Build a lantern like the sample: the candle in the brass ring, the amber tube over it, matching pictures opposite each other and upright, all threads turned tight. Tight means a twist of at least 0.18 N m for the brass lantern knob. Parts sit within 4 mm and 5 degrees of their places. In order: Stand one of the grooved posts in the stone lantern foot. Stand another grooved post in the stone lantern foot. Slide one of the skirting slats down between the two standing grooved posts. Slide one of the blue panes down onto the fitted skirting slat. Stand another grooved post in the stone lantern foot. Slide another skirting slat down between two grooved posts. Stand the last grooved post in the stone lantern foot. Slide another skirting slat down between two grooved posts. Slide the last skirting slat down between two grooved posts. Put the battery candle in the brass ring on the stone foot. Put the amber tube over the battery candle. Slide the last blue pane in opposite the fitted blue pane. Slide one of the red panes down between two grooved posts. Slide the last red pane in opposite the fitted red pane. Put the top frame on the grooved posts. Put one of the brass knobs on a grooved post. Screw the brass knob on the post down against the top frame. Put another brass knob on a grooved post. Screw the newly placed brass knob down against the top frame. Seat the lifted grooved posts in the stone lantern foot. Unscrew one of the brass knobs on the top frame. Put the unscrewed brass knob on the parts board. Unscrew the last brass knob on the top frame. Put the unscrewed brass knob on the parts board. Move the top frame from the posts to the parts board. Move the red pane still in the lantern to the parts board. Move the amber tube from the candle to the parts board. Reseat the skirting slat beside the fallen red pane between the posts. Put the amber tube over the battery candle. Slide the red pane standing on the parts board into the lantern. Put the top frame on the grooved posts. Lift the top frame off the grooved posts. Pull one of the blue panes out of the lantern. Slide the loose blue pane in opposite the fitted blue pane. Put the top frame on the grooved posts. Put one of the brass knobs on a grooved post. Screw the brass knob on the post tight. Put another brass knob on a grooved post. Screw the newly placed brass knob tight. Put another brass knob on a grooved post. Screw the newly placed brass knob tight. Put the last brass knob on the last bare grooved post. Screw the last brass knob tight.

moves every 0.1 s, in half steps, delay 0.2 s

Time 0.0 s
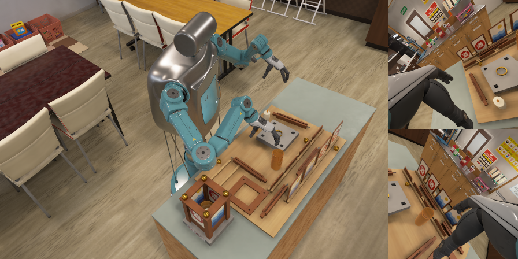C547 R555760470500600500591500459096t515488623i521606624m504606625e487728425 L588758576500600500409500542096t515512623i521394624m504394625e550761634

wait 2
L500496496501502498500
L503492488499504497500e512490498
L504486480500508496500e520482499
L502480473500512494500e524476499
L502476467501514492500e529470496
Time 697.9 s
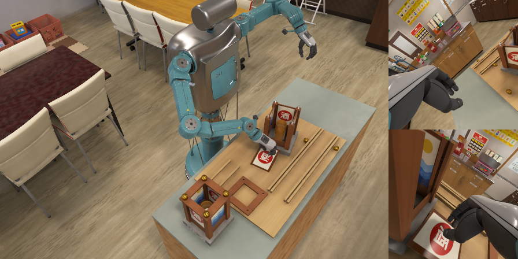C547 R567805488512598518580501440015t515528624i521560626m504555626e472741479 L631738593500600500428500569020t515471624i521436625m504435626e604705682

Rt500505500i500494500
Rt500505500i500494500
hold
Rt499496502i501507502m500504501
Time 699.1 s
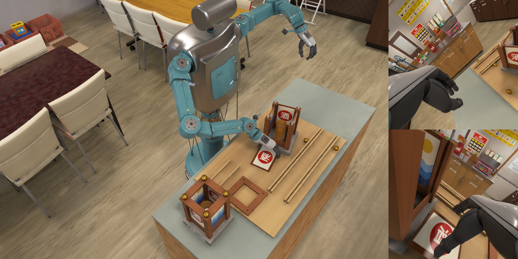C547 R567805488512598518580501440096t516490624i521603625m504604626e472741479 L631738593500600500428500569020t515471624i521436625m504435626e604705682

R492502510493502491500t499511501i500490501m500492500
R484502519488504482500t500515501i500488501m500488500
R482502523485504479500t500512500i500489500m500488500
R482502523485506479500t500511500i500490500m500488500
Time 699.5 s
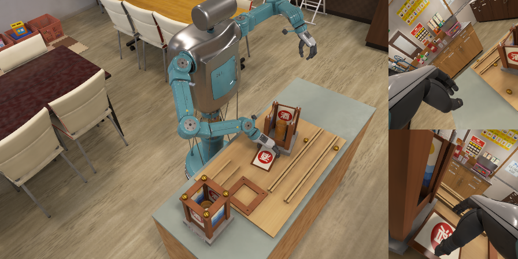C547 R566805489517598514579495439088t515496625i521598626m504601625e470743479 L631738593500600500428500569020t515471624i521436625m504435626e604705682

R482502523485506477500t500512500i500489500m500488500
R482502523484504476500t500513500i500490500m500488500
R482502523483504478500t500511500i500490500m500488500
R482502523483504478500t500510500i500489500m500488500
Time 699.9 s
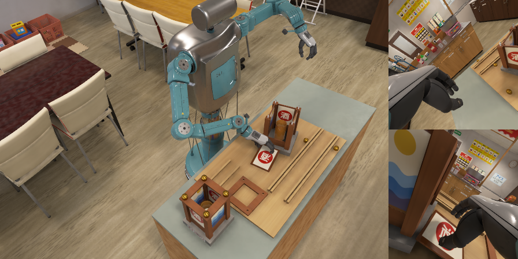C547 R563805493533594502575476438059t515511625i521584626m504585625e462750483 L631738593500600500428500569020t515471624i521436625m504435626e604705682

R482504523485504477500t500509500i500488500m500488500e472528528
R482504523485504477500t500500499i500498500m500499500e476528527
R483504521483506478500t500506499i500494499m500498500e478530530
R484504524483506478500t500503500m500496500
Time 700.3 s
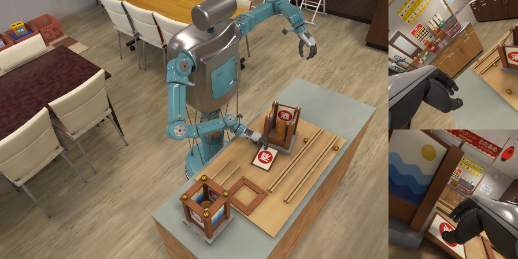C547 R560805498548587491567457440033t515523625i521571626m504571625e455757489 L631738593500600500428500569020t515471624i521436625m504435626e604705682

R485504522483504478500t500503500i500495500m500495500
R483504521485504479500t500499500i500499500m500499500
R483504521485504477500t500506499i500495499m500498499
R484506524484504476500t500501500i500499500m500499500
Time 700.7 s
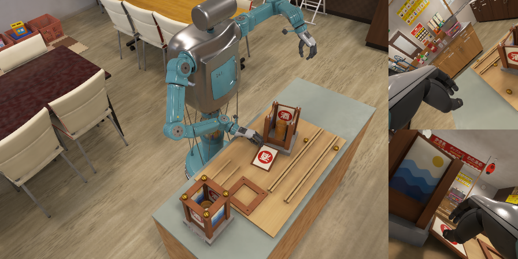C547 R557806502560577479557440444027t515526624i521567625m504568625e450763496 L631738593500600500428500569020t515471624i521436625m504435626e604705682

R485512522483504478500t500504499i500497499m500498499
R490518520485504479500t501508498i500495499m500496499
R495528513489504483500t500499500i500502500m500500501
R500536506494502489500t500497501m500501501
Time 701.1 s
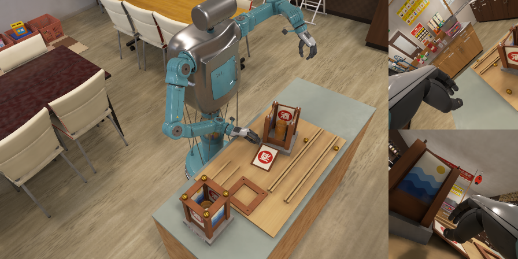C547 R554807506571563468544425450022t515529624i521564625m504567625e448768503 L631738593500600500428500569020t515471624i521436625m504435626e604705682

R504538500
R506536496
R504522495
R503506499
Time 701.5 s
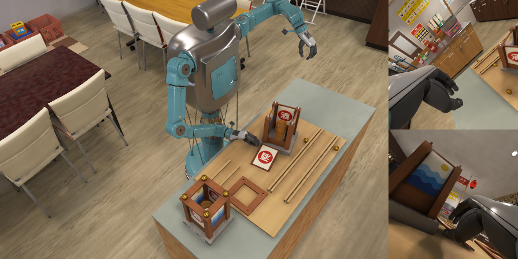C547 R554813508575556465538420453024t515528624i521566625m504567625e451772508 L631738593500600500428500569020t515471624i521436625m504435626e604705682

hold
hold
hold
hold
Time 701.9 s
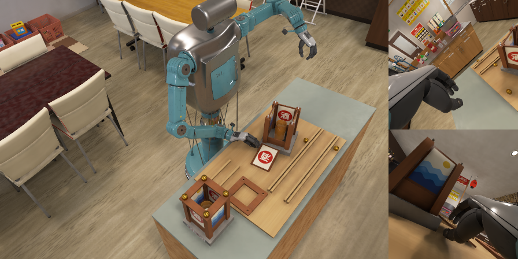C547 R555816507575556465538421452025t515528624i521567625m504567625e453773509 L631738593500600500428500569020t515471624i521436625m504435626e604705682

hold
R509500493e513498494
R518500486
R524500484497500501500
R524502484
R524498484
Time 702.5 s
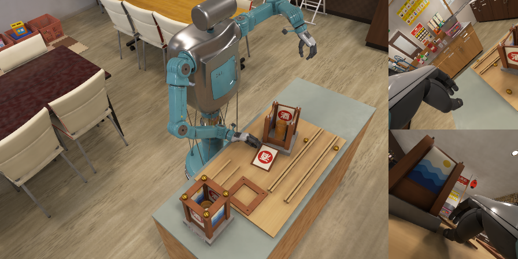C547 R557816506575556465538420453025t515528624i521567625m504567625e455772508 L631738593500600500428500569020t515471624i521436625m504435626e604705682

R521498485
R512500492
hold
R500500500
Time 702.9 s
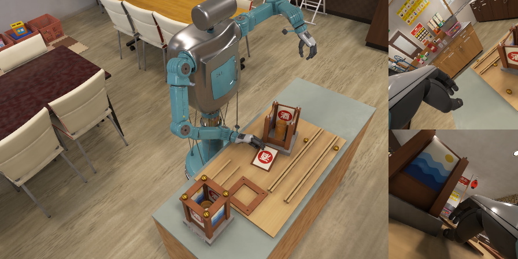C547 R561816502575556464538420453025t515528624i521567625m504567625e458772508 L631738593500600500428500569020t515471624i521436625m504435626e604705682

Rt500502501i500499501m500497500
Rt500505501i500497501m500495500
Rt500505500i500496500m500495500
Rt500506500i500494500m500494500
Rt500506500i500494500m500494500
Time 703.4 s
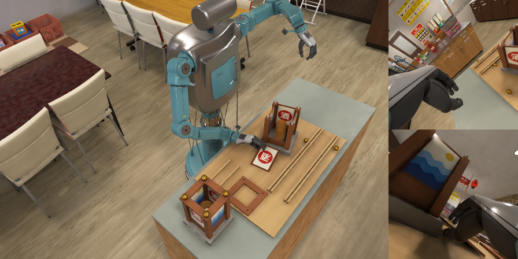C547 R562816502574556464538420453022t515529625i521566626m504565626e458772508 L631738593500600500428500569020t515471624i521436625m504435626e604705682

Rt500505500i500494500m500494500
Rt500506500i500493500m500494500
Rt500501499i500494499m500499499
Rt500504499i500498500m500497499
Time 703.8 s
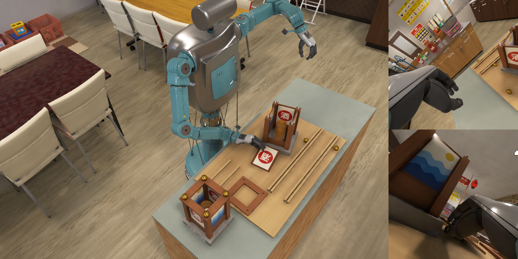C547 R562816502575556464538420453009t515535625i521559626m504559626e458772508 L631738593500600500428500569020t515471624i521436625m504435626e604705682

Rt501511497i500495498m501495498
Rt501518494i499491496m501493497
Rt502521492i499488495m501491496
Ri499488495
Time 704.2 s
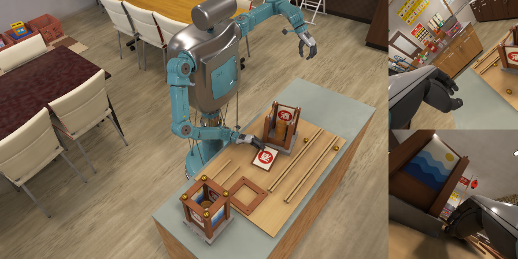C547 R562816502575556464538420454007t515535625i521557626m504558626e458772508 L631738593500600500428500569020t515471624i521436625m504435626e604705682

Rt502515494m500489495
R501502503502500501500t503515494
hold
hold
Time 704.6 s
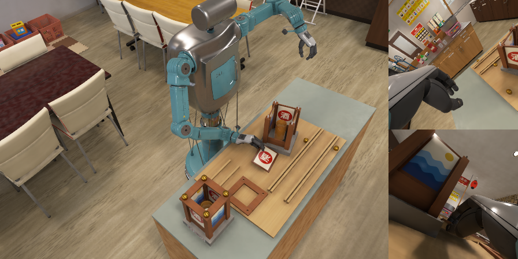C547 R562816501575556464538420454002t514540624i521554625m504559626e458772508 L631738593500600500428500569020t515471624i521436625m504435626e604705682

R501494498
R498488495
R495482491
R494480489
R495478490
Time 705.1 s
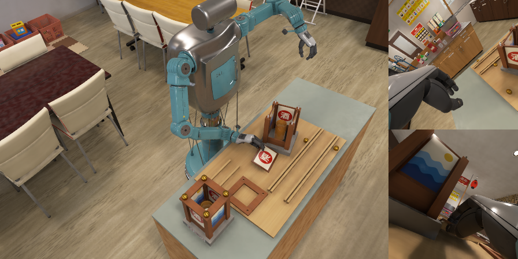C547 R562815501575556464538420453002t514539624i521554625m504558626e458772507 L631738593500600500428500569020t515471624i521436625m504435626e604705682

R495474490t504516494
R495468491
R495464491
R495464491
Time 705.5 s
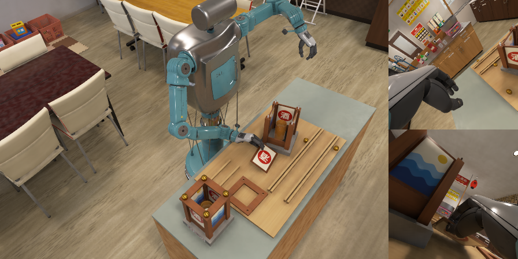C547 R560810499574557464538420453001t515540624i521554625m504556626e455770504 L631738593500600500428500569020t515471624i521436625m504435626e604705682

R495464490m501494497
R497462492e490484481
R497458492e491482479
R496452494
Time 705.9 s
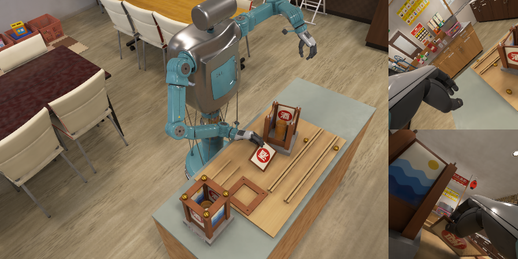C547 R559802497574557464538420453000t516540624i521555625m504554625e451767501 L631738593500600500428500569020t515471624i521436625m504435626e604705682

R497444492
R496442494
R497442492
R496442494
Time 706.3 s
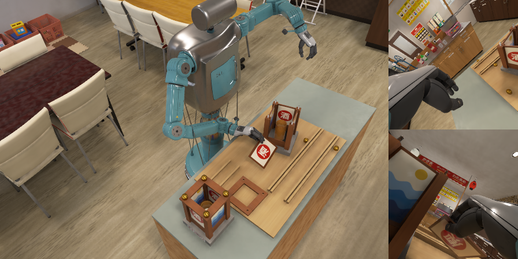C547 R558792496574557464538420453000t516540624i521555625m505554625e449763497 L631738593500600500428500569020t515471624i521436625m504435626e604705682

R498448495e495480481
R499468497
hold
hold
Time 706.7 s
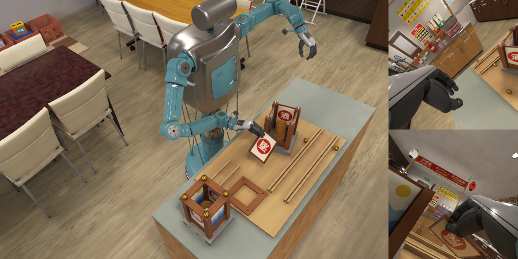C547 R558780494574557464538420453000t516540624i521555625m505554625e447759494 L631738593500600500428500569020t515471624i521436625m504435626e604705682

hold
hold
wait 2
R496502500485494505500t501515494i499488495m500496498
R490504503473490509500
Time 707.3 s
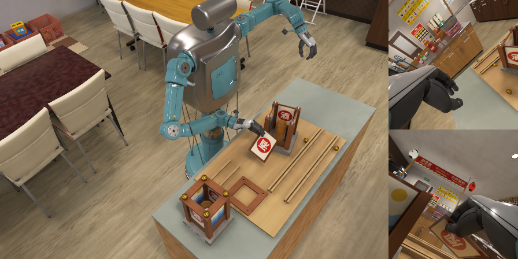C547 R558779494574557464538420453000t516540624i521555625m505554625e447759493 L631738593500600500428500569020t515471624i521436625m504435626e604705682

R488506504466486510500
R488508504465486512500
R488508504465486512500
R489508506468486511500
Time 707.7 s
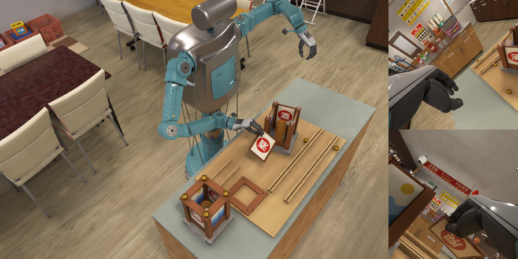C547 R556779495574554460545416469000t516540624i520555625m505554625e445757492 L631738593500600500428500569020t515471624i521436625m504435626e604705682

R488508504468486511500
R488508504465486512500
R488508504465484512500
R488506504465484512500e491476486
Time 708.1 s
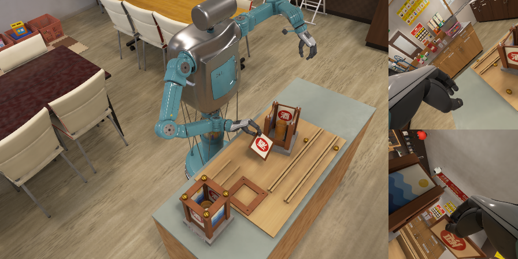C547 R554781495574550454554416495000t516540624i520555625m505554625e442753490 L631738593500600500428500569020t515471624i521436625m504435626e604705682

R488506504468486511500e492478486
R488508504468486511500
R488508504465486512500
R488508504465486512500t500515495
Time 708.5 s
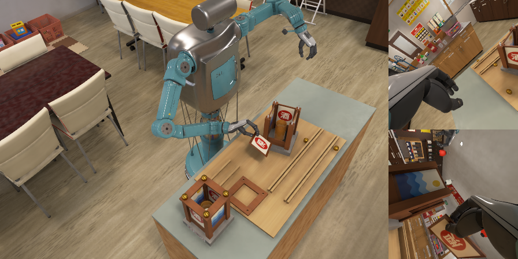C547 R551782496575544451560423522000t516540624i520555625m505554625e439749487 L631738593500600500428500569020t515471624i521436625m504435626e604705682

R487508506468486511500
R488506504466486510500
R488506504466486510500
R488508504467486513500
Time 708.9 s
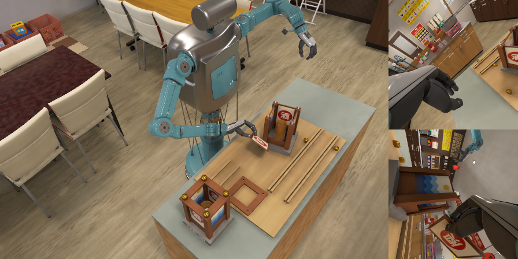C547 R548784497577538448562437546000t516540624i520555625m505554625e437745486 L631738593500600500428500569020t515471624i521436625m504435626e604705682

R488508504467486513500
R488508502466486510500
R488508502466486510500
R486508503467486513500
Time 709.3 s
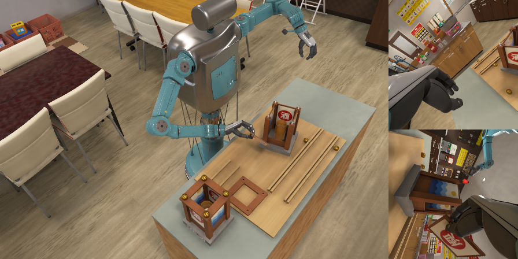C547 R546785498579531447561457566000t516540624i520555625m505555625e434742485 L631738593500600500428500569020t515471624i521436625m504435626e604705682

R486506503467486513500
R488506504466484510500
R488506502468486511500
R488508502470488510500
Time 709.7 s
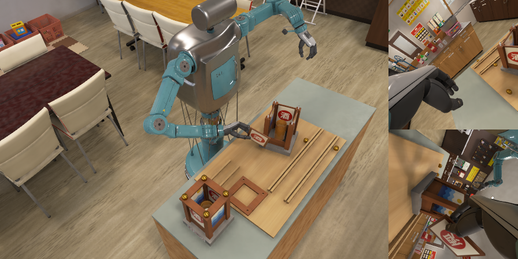C547 R543786498582525449556481580000t515540624i520555625m505555625e432738484 L631738593500600500428500569020t515471624i521436625m504435626e604705682

R493504502481492505500
hold
hold
L481500473499510502500t500501500i500499500m501499499
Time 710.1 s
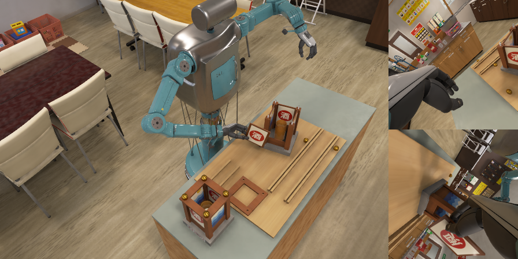C547 R541787499585520452549501587000t515540624i520555625m505555625e431736484 L631738593500600500428500569020t515471624i521436625m504435626e604705682

L460502443501520503500
L446504423503528503500
L441504415502530505500
L438504411500530504500
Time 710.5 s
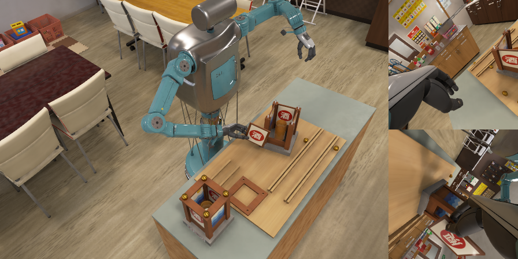C547 R541787499585520452549502587000t515540624i520555625m505555625e431736484 L627738588499600500433499574021t515471624i521435625m504435625e607705677

L438504411500532504500
L439504414500532504500e532494412
L439504414500532504500
L437502413500532504500
